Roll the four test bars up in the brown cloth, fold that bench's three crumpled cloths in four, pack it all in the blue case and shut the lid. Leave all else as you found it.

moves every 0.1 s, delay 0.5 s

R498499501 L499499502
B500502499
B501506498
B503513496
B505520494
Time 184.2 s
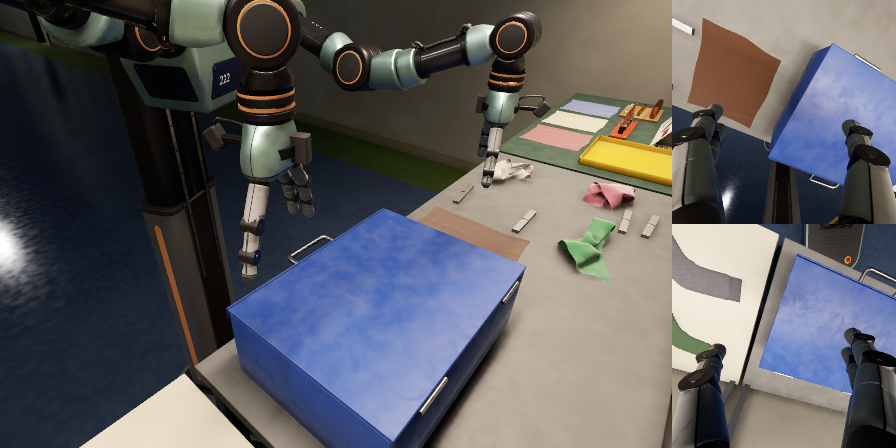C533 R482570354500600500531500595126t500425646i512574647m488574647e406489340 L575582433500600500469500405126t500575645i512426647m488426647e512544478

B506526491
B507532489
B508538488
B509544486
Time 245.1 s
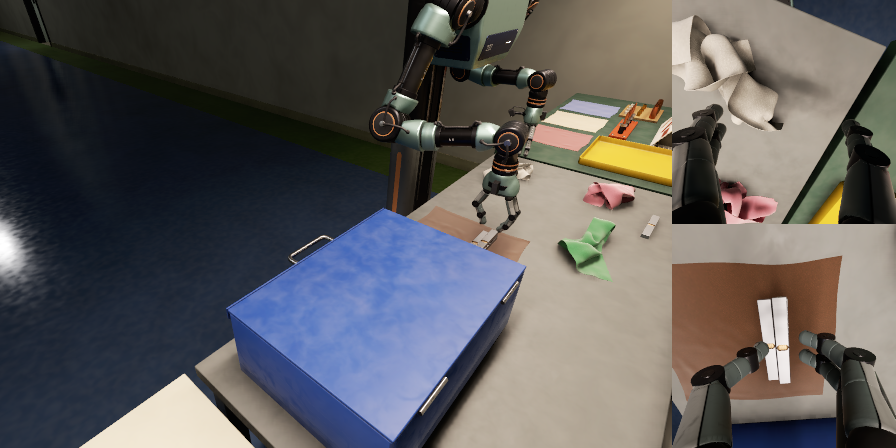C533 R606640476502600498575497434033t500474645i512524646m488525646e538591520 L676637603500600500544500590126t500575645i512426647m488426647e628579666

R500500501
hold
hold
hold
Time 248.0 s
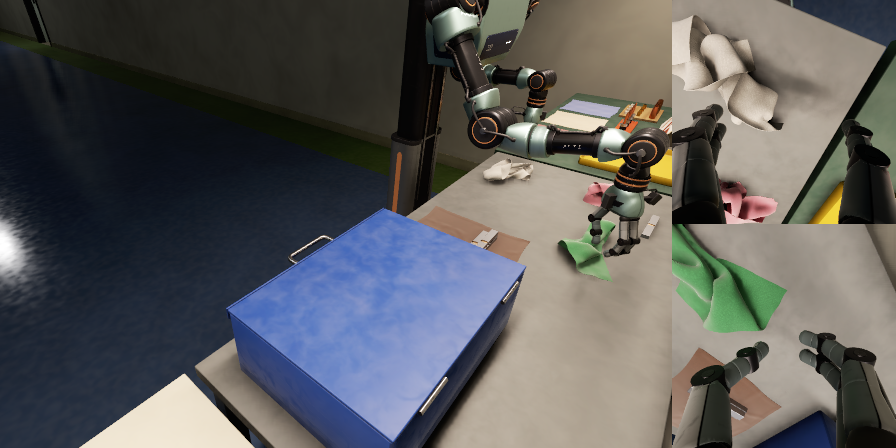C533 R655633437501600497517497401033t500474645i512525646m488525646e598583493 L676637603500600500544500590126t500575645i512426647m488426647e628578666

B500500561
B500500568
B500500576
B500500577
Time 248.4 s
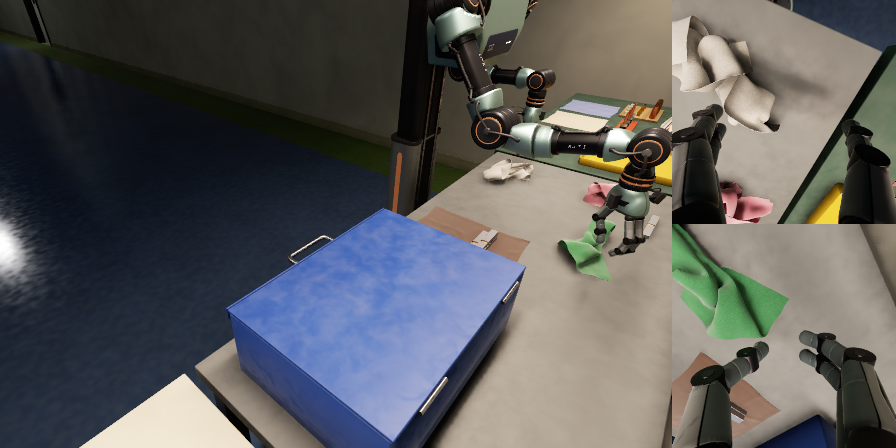C533 R663633440501600498522497402033t500474645i512525646m488525646e604583494 L675637606500600500540500592126t500575645i512426647m488426647e622579668

B500501579
B500501576
B500500570
B500500565
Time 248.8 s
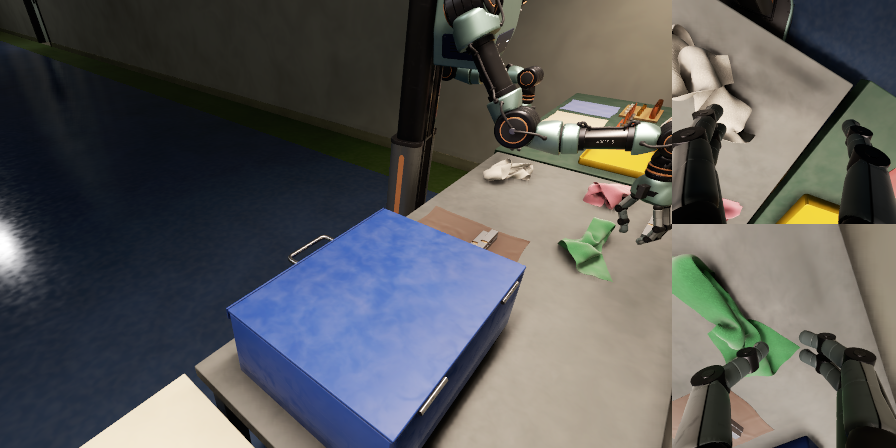C533 R688633455501600498539497408033t500474645i512525646m488525646e621583497 L670637621500600500522500598126t500575645i512426647m488426647e606578672

B500500555
B500500544
B500500530
B500500516
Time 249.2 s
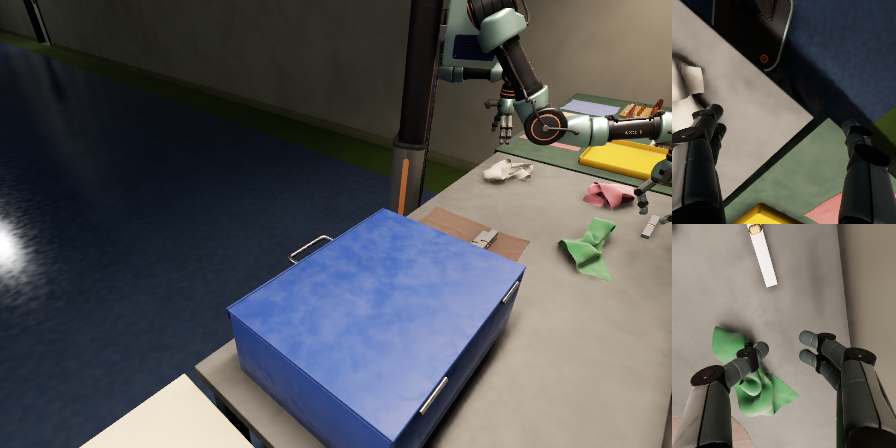C533 R715633480501600498559497419033t500474645i512525646m488525646e640583505 L660637637500600500500500600126t500575645i512426647m488426647e587578672

hold
hold
hold
hold
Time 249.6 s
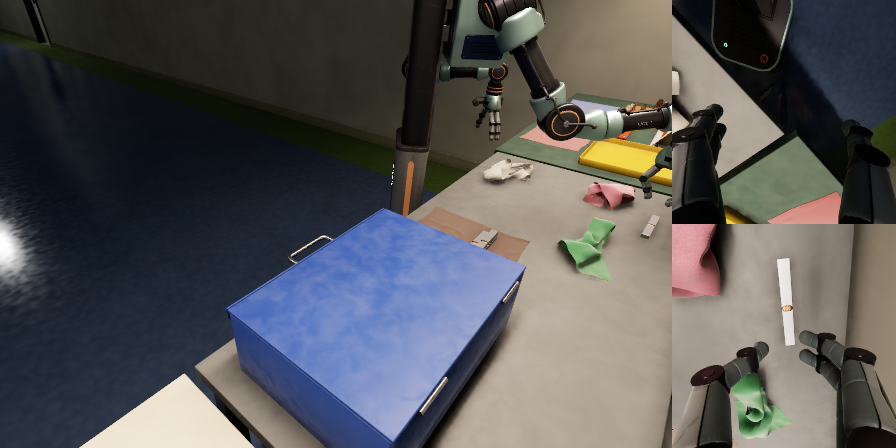C533 R729633499502600498570497429033t500474645i512525646m488525646e651583512 L651637646500600500485500599126t500575645i512426647m488426647e575578670

hold
R501508500
R503518499
R505523499
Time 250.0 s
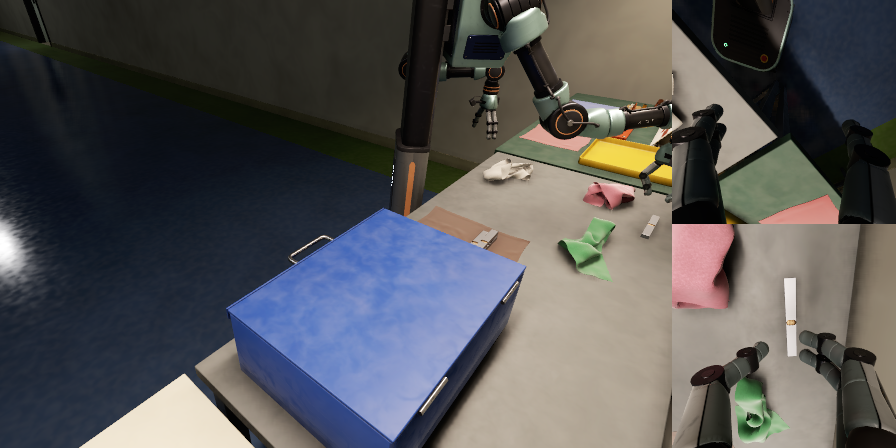C533 R731633501502600498572497430033t500474645i512525646m488525646e651583512 L650637647500600500483500599126t500575645i512426647m488426647e574578670

R505523499
R505522499
R504520499
R502512499
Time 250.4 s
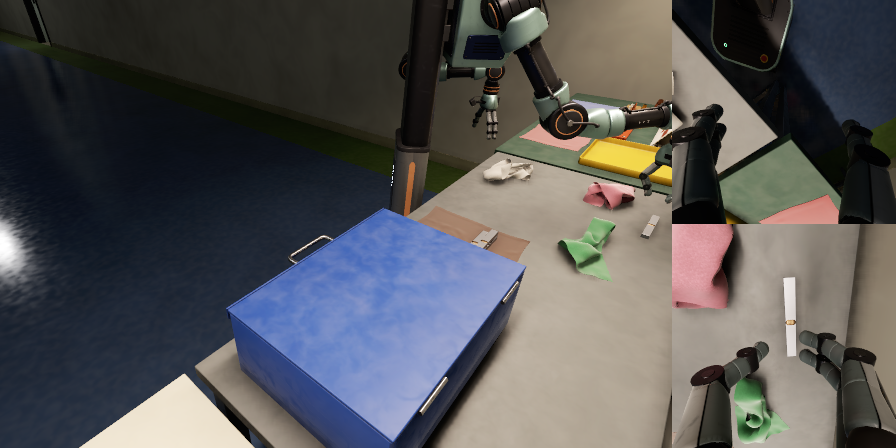C533 R731636501502600498571497430033t500474645i512525646m488525646e652582513 L650637647500600500483500599126t500575645i512426647m488426647e574579670

R500504500
hold
hold
hold
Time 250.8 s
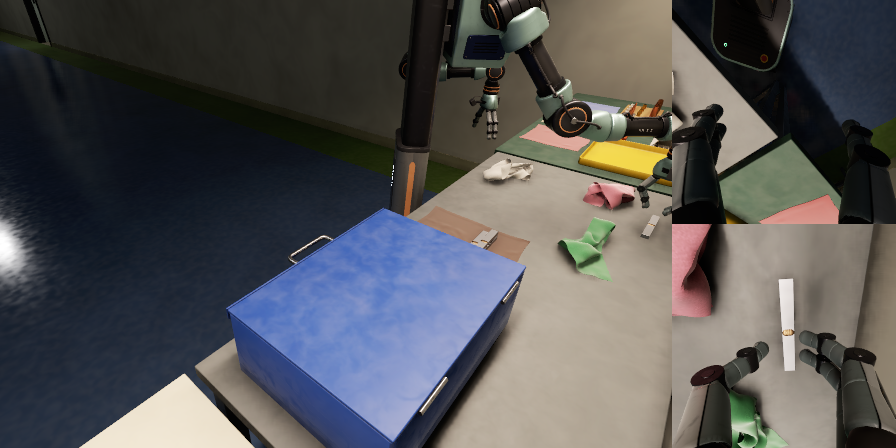C533 R734646500501600498571498430033t500474645i512525646m488525646e654581513 L651637647500600500483500599126t500575645i512426647m488426647e574579670

hold
hold
R499498500
hold
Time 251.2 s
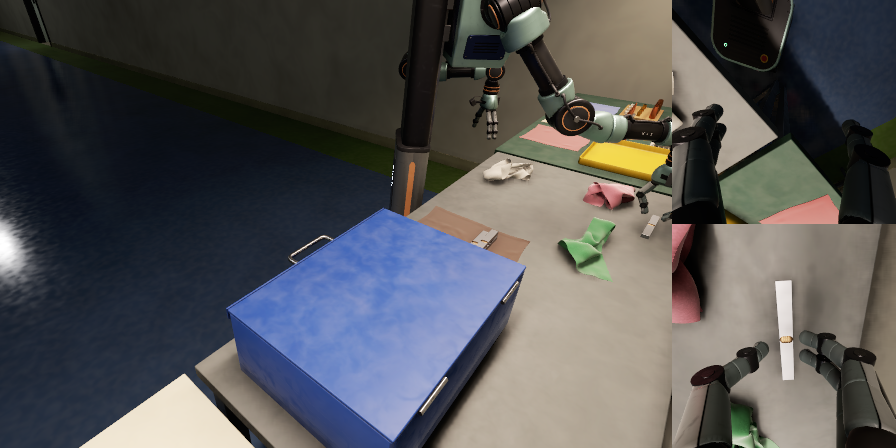C533 R734648500502600498571497430033t500474645i512525646m488525646e655580513 L650637647500600500483500599126t500575645i512426647m488426647e574578670

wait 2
R499507499
R499514498
R499514498
R499510499
R499508500
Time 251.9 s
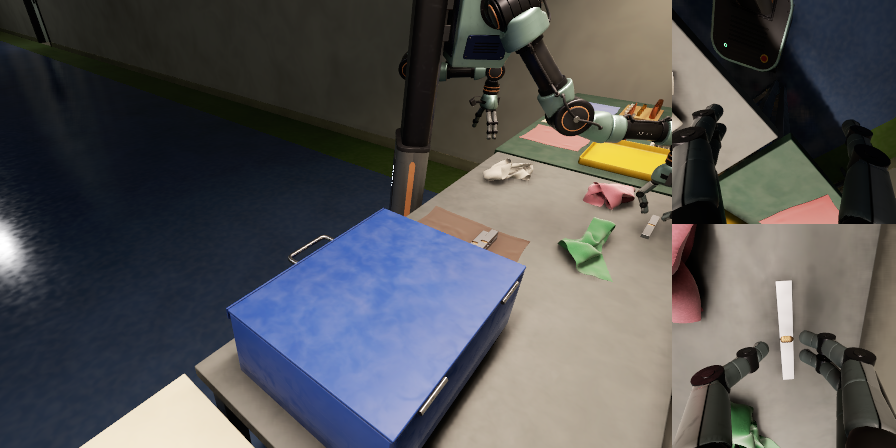C533 R734648500502600498571497430033t500474645i512525646m488525646e655580513 L650637647500600500483500599126t500575645i512426647m488426647e574578670

R499507500
R499505500
R499504500
R500502500
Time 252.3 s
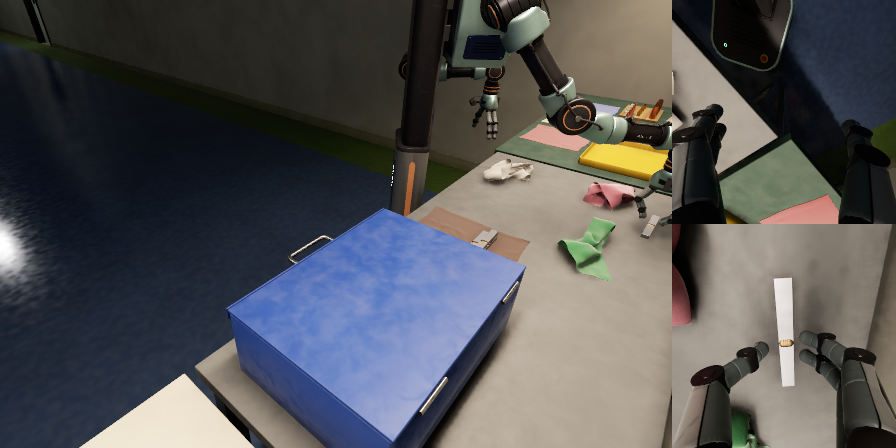C533 R734653500502600498571498430033t500474645i512525646m488525646e656580513 L651637647500600500483500599126t500575645i512426647m488426647e574578670

hold
hold
hold
Rt500504500i500496500m500496500
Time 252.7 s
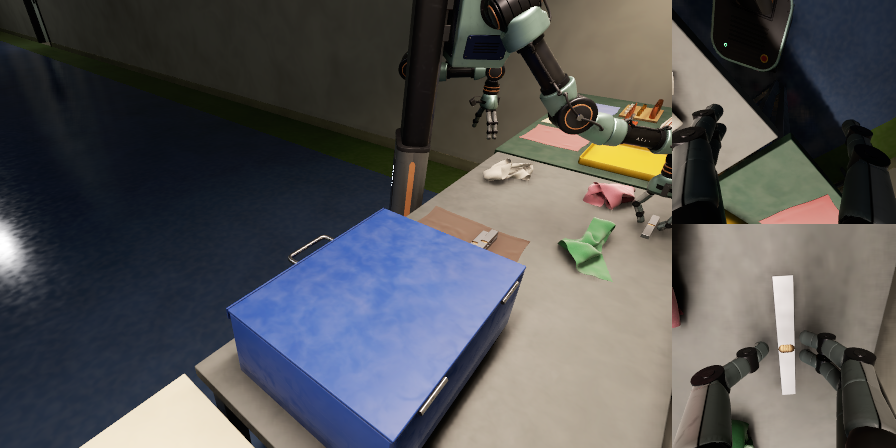C533 R734656500502600498571497430033t500474645i512525646m488525646e656579513 L650637647500600500483500599126t500575645i512426647m488426647e574578670

hold
Rt500504500i500496500
Rt500504500i500496500m500496500
Rt500504500i500496500m500496500
Rt500504500i500496500m500496500
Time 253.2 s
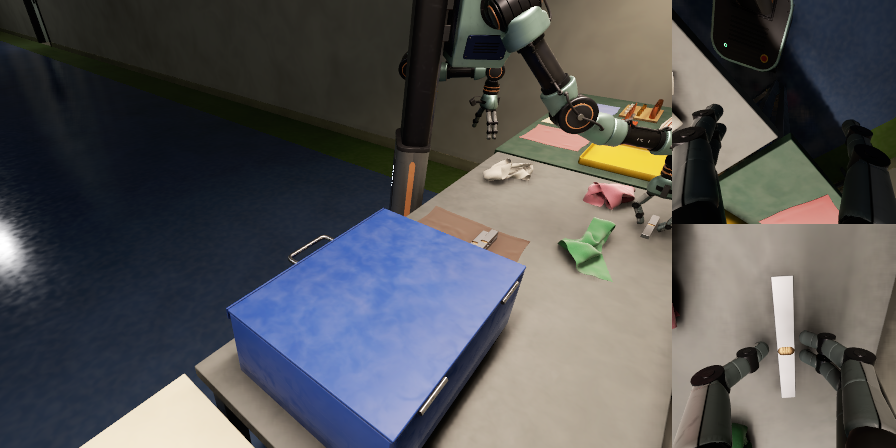C533 R734657500502600498571497430032t500475645i512524646m488524646e657579513 L650637647500600500483500599126t500575645i512426647m488426647e574578670

Rt500504500i500501500m500501500
Rt500504500i500501500
Rt500499500i500499500m500499500
Rt500508497i500491498m500492498
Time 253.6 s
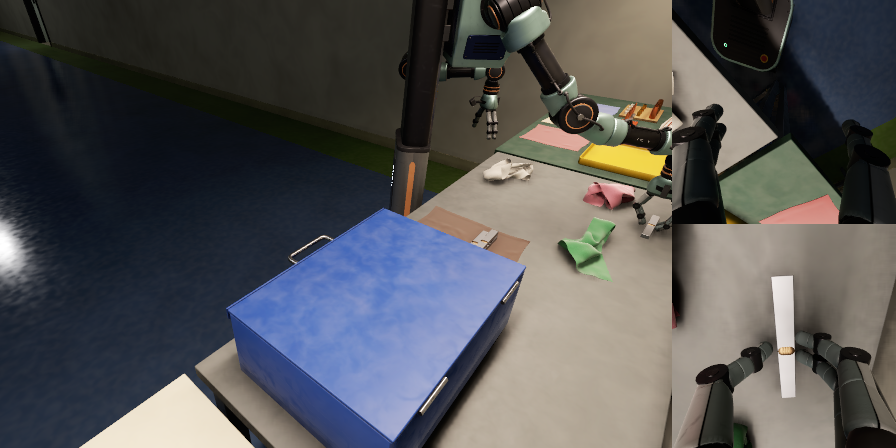C533 R734657500502600498571497430022t500480645i512520646m488520646e657579513 L650637647500600500483500599126t500575645i512426647m488426647e574578670

Rt500518492i500484495m500484495
Rt500525487i500480491m500480492
Ri500481492
Ri500480492m500481492
hold
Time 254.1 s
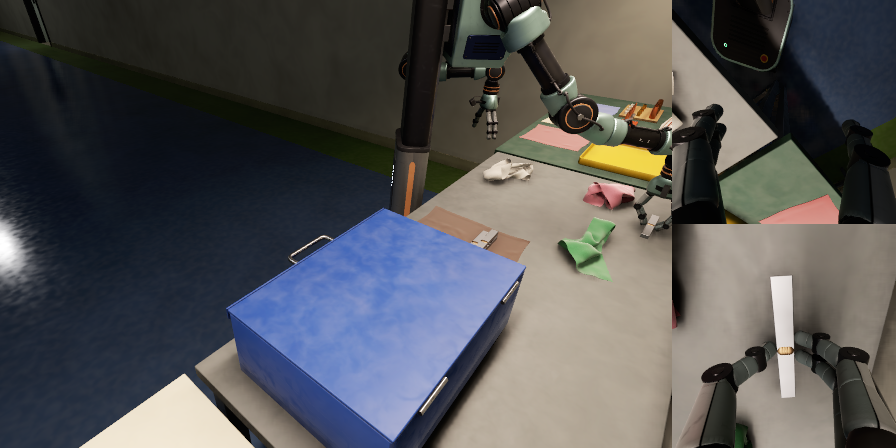C533 R734657500502600498571497430018t500483645i512518647m488518646e657579513 L650637647500600500483500599126t500575645i512426647m488426647e574578670

hold
hold
hold
R499492500
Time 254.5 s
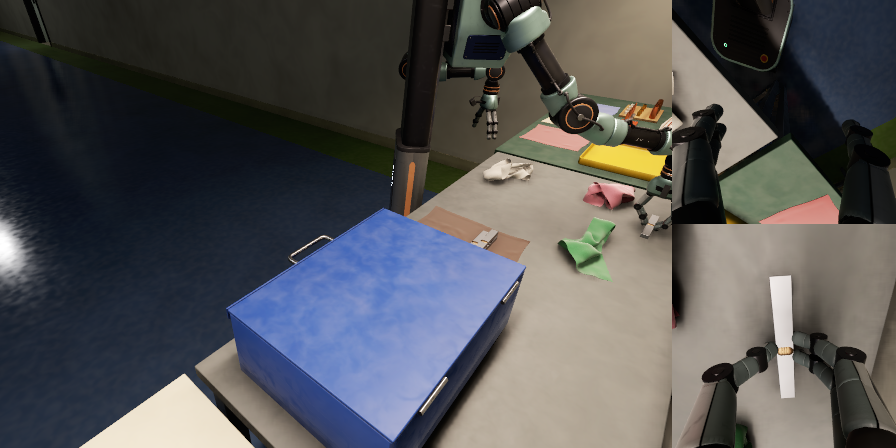C533 R734657500502600498571497430014t500485644i512516646m488517646e657579513 L651637647500600500483500599126t500575645i512426647m488426647e574579670

R498484500
R497477501
R495472503
R493467506500499500500
R492464508500498499500
R489473510499494499500
R487482512499490498500
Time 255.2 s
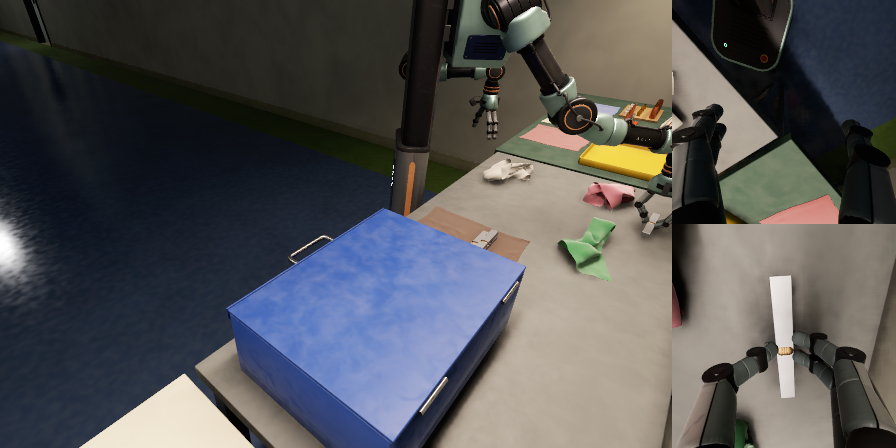C533 R734653499502600498571497430014t500485644i512516646m488517646e655580513 L651637647500600500483500599126t500575645i512426647m488426647e574578670

R487490513499487497500
R487494513498485496500
R486495513498484496500
R486496514498484497500
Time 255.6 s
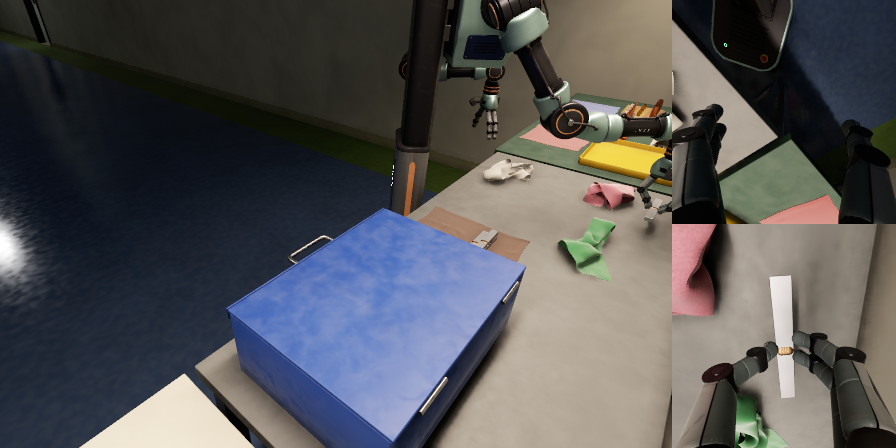C533 R731640502503600498573496432014t500485644i512516646m488517646e650584514 L650637647500600500483500599126t500575645i512426647m488426647e574578670

R486496513498485497500
R486496514498485496500
R486495513498484496500
R486495513498484496500
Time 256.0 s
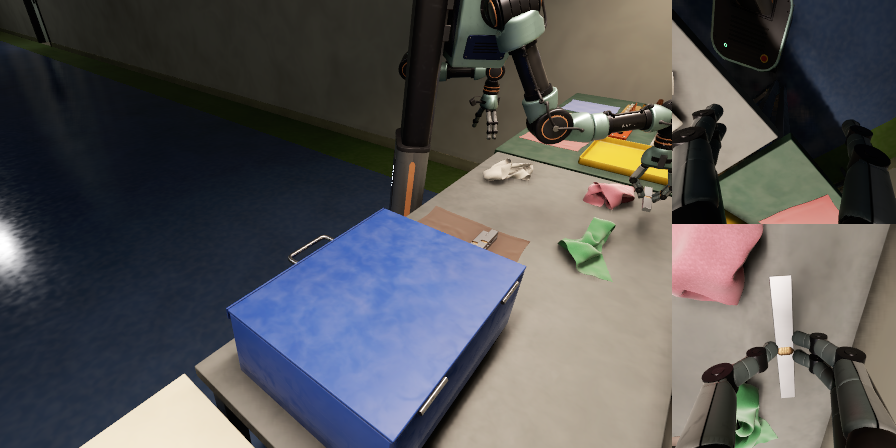C533 R726637507509600497585491448014t500485644i512516646m488517646e641589518 L650637647500600500483500599126t500575645i512426647m488426647e574579670

R486496513498485496500
R487496513499486497500
R492497508499491498500
R496498503
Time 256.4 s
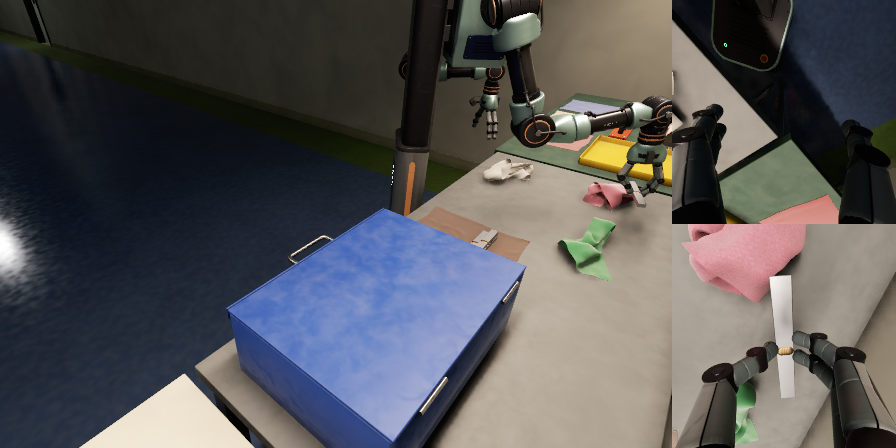C533 R721635513515599496594485468014t500485644i512516646m488517646e633593523 L651637647500600500483500599126t500575645i512426647m488426647e574579670

hold
hold
B498500497
B492499488
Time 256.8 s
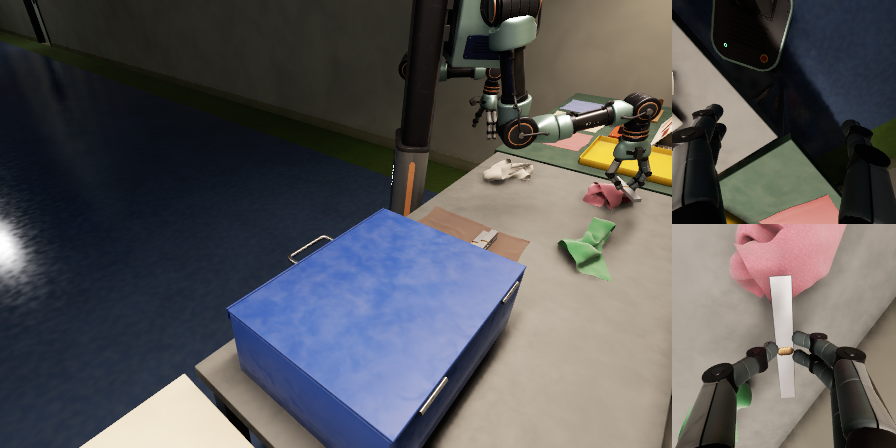C533 R716634518520598498597479489014t500485644i512516646m488517646e626595527 L650637647500600500483500599126t500575645i512426647m488426647e574579670

B482498475
B473497461
B465497449
B458497440
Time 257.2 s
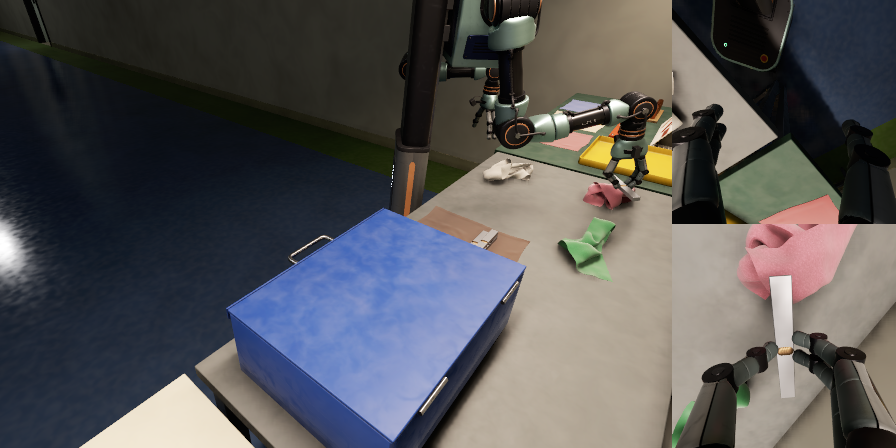C533 R716634518521598498597479490014t500485644i512516646m488517646e626595528 L651637647500600500483500599126t500575645i512426647m488426647e574579670

B452497432
B448497425
B448497423
B447497422
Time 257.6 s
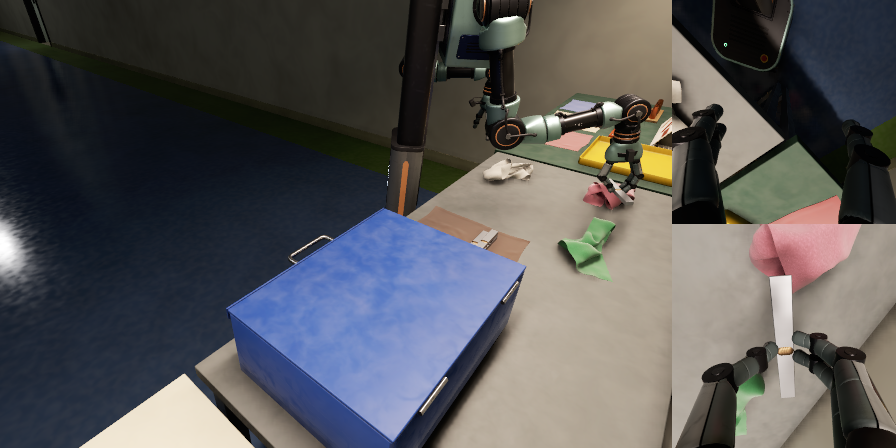C533 R702634509520598496596479482014t500485644i512516646m488517646e609595525 L648637642500600500492500600126t500575645i512426647m488426647e573578672

B449497425
B452497430
B457498436
B463498446
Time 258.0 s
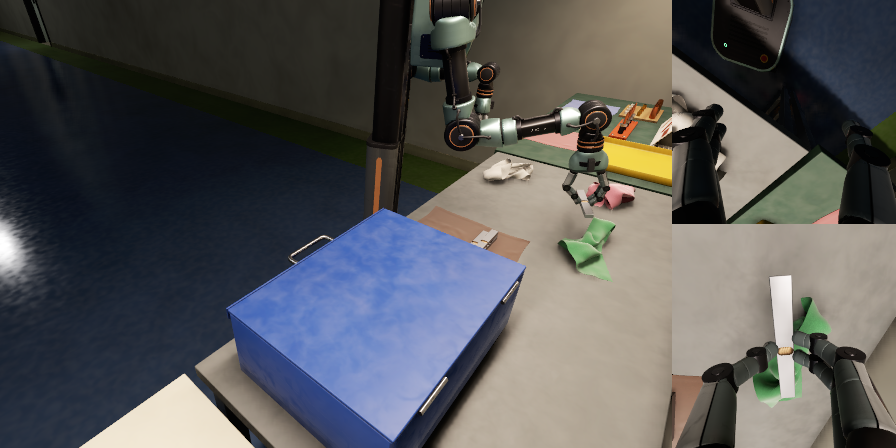C533 R663634490519598492590479463014t500485644i512516646m488517646e575595525 L637637631500600500512500599126t500575645i512426647m488426647e571578676

B471498457
B479498469
B489499484
hold
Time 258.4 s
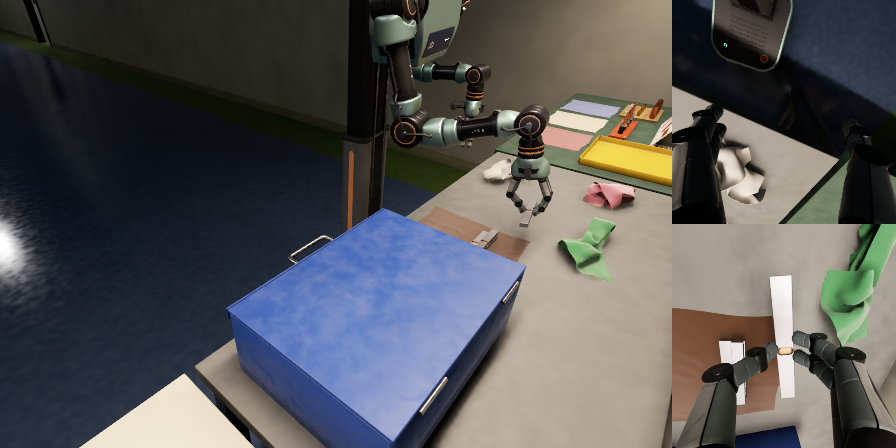C533 R619634479517598488580479444014t500485644i512516646m488517646e543595531 L625637623500600500533500594126t500575645i512426647m488426647e570579680

hold
hold
hold
hold
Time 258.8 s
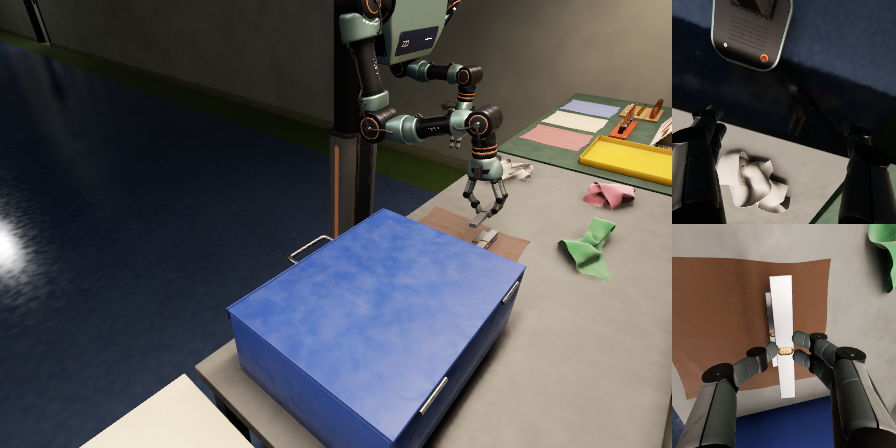C533 R596634478516598486573479435014t500485644i512516646m488517646e528595537 L617636620500600500544500590126t500575645i512426647m488426647e570579683

hold
R498506501498500498500
R499515500497500497500
R498519500497499496500t500523489i500480491m500480492
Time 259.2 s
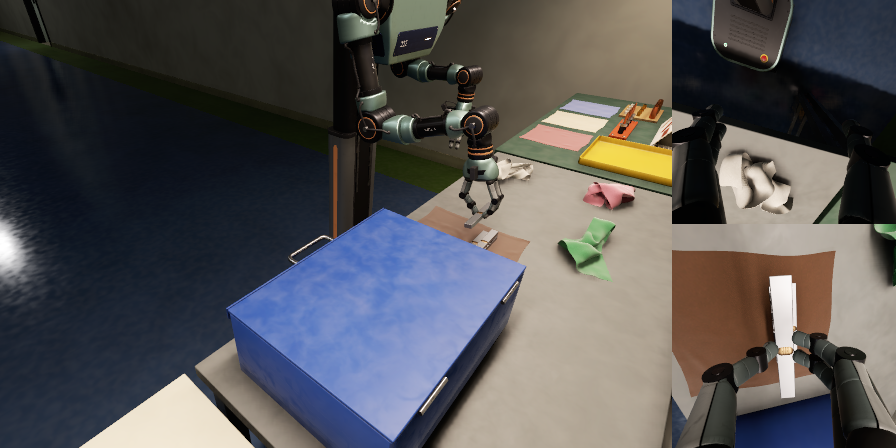C533 R596634477515598486573479435014t500485644i512516646m488517646e529595537 L618637620500600500544500590126t500575645i512426647m488426647e570579683

R498518500496499495500
R497518500496500495500
R497516500496500496500
R497511500
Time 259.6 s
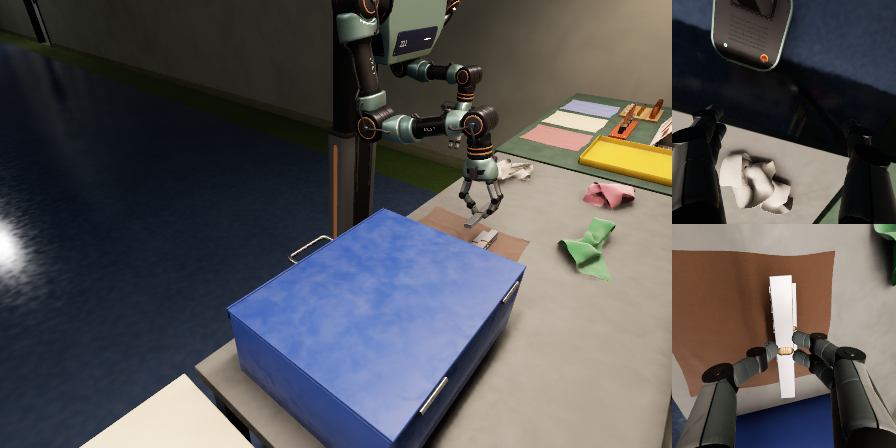C533 R596636478517597485573477436014t500485644i512516646m488517646e527595539 L618637620500600500544500590126t500575645i512426647m488426647e570579683

hold
hold
hold
R500501500498500497500
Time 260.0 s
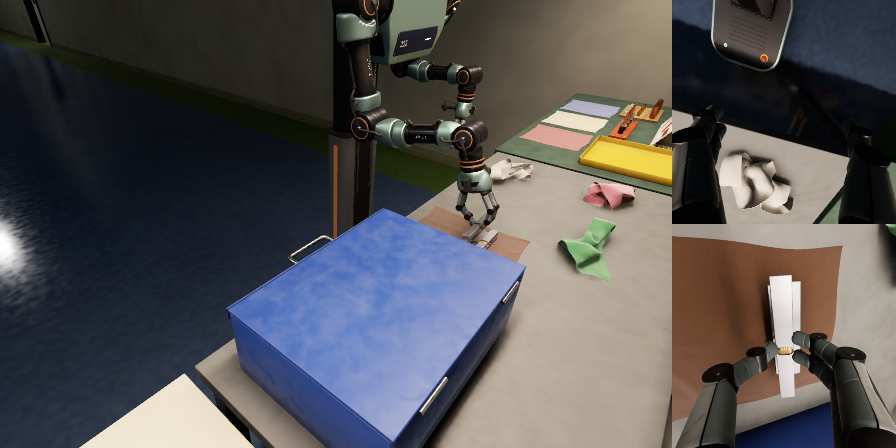C533 R596645477523595480572469437014t500485645i512516646m488516646e522596542 L618637620500600500544500590126t500575645i512426647m488426647e570579683

R500505500496500495500
R500506500496500495500
R500505500497500496500
R499505500498500498500
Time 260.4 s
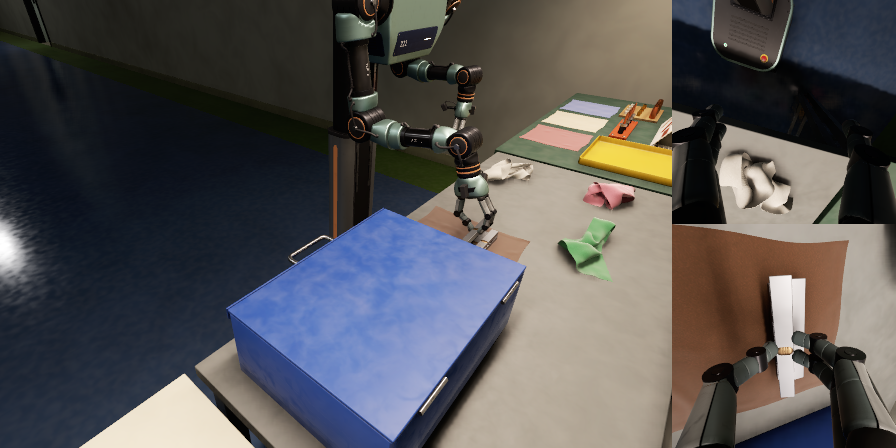C533 R595647477524595479571468438014t500485645i512516646m488516646e521596542 L618637620500600500544500590126t500575645i512426647m488426647e570579683

R499505500499500499500
R500504501
R499503501
hold
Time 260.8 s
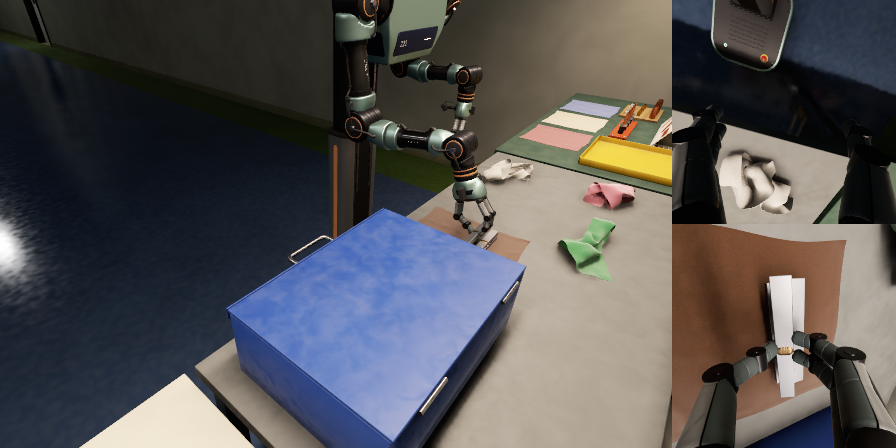C533 R596649477530592475569461440014t500485645i512516646m488516646e518597544 L618637620500600500544500590126t500575645i512426647m488426647e570579683

R499499500
hold
hold
R499499501t500512495i500490496m500490496
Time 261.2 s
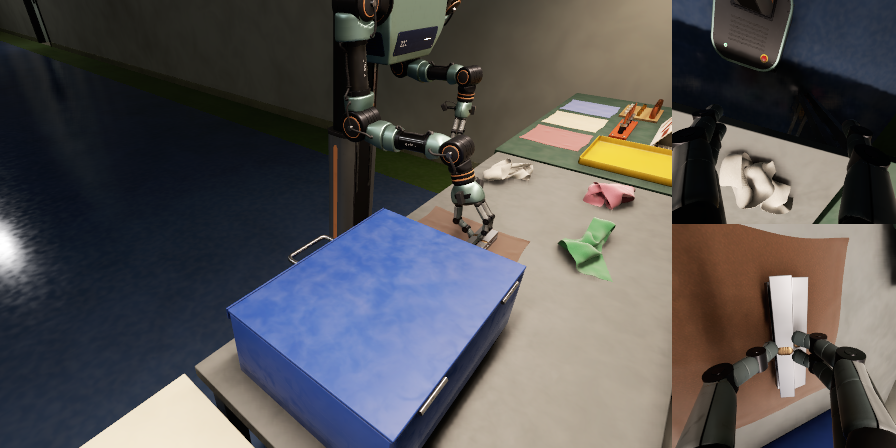C533 R596652477531591474569459440014t500485645i512516646m488516646e518597544 L618637620500600500544500590126t500575645i512426647m488426647e570579683

Rt500499500i500499500m500499500
R499498501t500499500i500501500m500501500
Rt500498500i500503500m500503500
Rt500497500i500505500m500505500
Rt500492500i500507500m500507500
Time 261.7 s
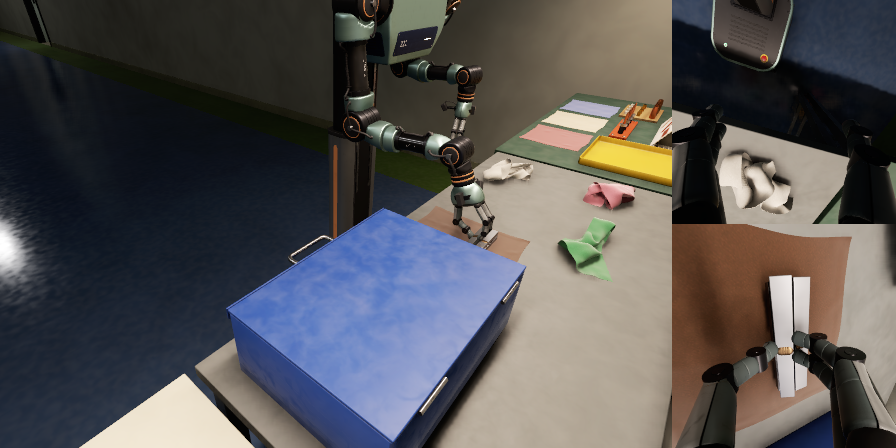C533 R596652476531591473569459440015t500485645i512516646m488516646e518597544 L618637620500600500544500590126t500575645i512426647m488426647e570579683

Ri500506500m500506500
Rt500495500
hold
hold
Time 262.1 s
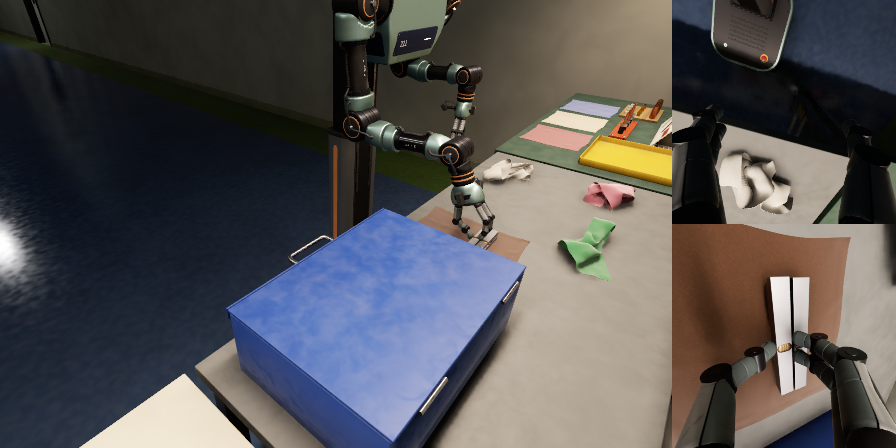C533 R596652477531591473569459440020t500482645i512518646m488519646e518597544 L618637620500600500544500590126t500575645i512426647m488426647e570579683

Rt500499500
R499498500
R499495500
R499492500
R502488502501500501500
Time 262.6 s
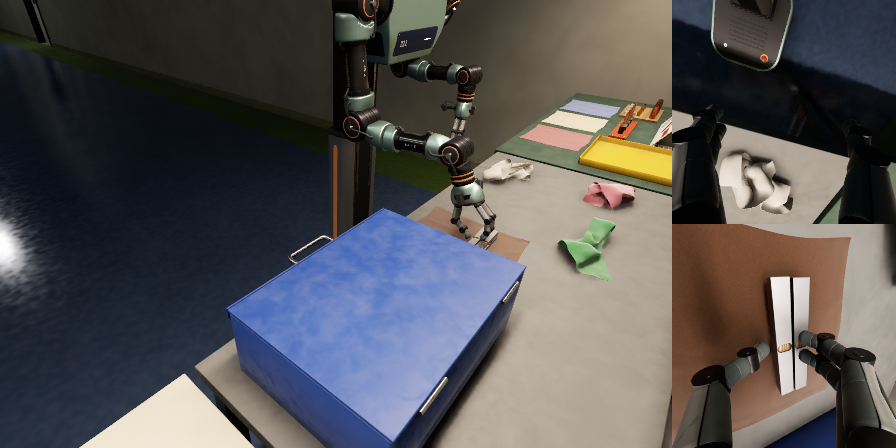C533 R596652477531591473569459440033t500475645i512524646m488524646e518597544 L618637620500600500544500590126t500575645i512426647m488426647e570579683

R505482504502500502500
R512476505504500505500
R519470507507500508500
R519474507507500508500
R509487504
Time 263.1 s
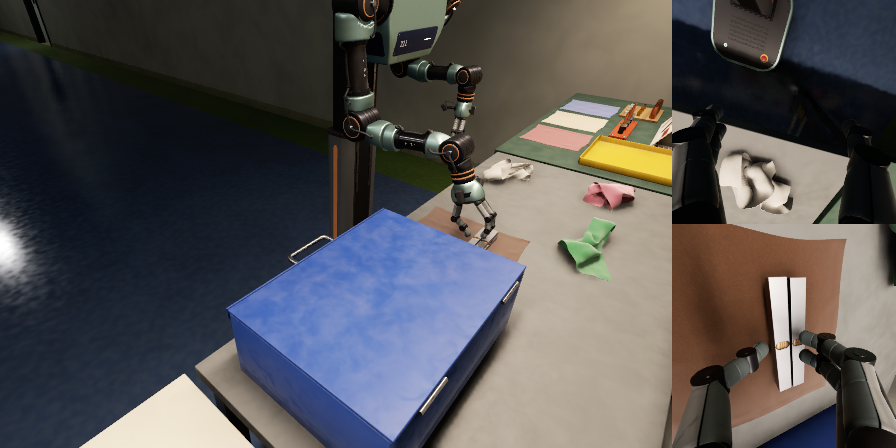C533 R596649477530592474569460440033t500474645i512524646m488524646e518597544 L618637620500600500544500590126t500575645i512426647m488426647e570579683

hold
hold
hold
hold
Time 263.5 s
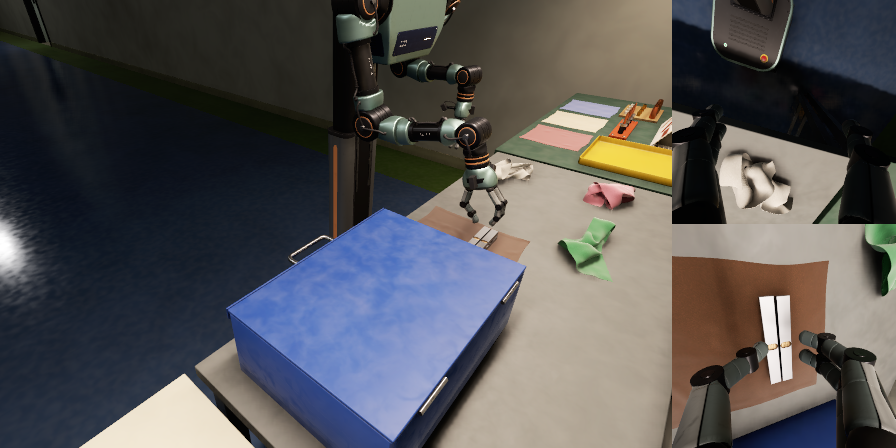C533 R602639480522596481572471437033t500474645i512524646m488525646e530595542 L618637620500600500544500590126t500575645i512426647m488426647e570579683

Ri500501501m500501501
Rt500493503i500508503m500508503
R500499500t500477505i500523504m500522504
Rt500463503i500534502m500534502
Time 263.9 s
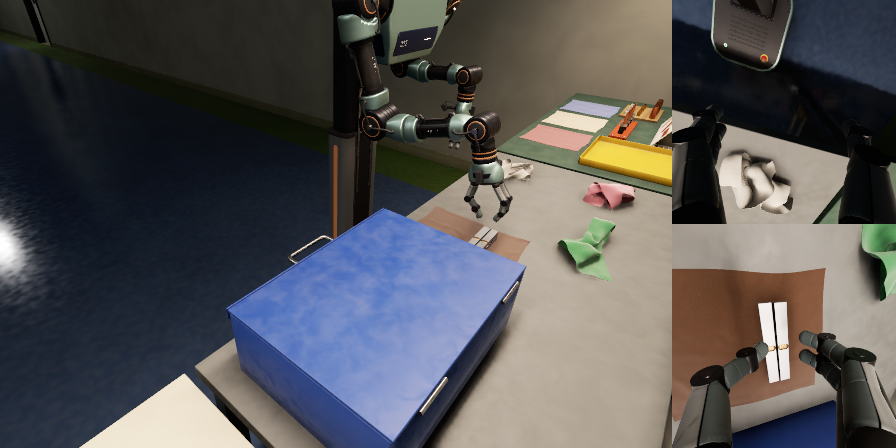C533 R603638480521596482572472437033t500474645i512524646m488524646e531594542 L618637620500600500544500590126t500575645i512426647m488426647e570579683

Rt500460498i500541498m500541498
Rt500471496i500530496
Rt500485496m500517496
Rt500494498
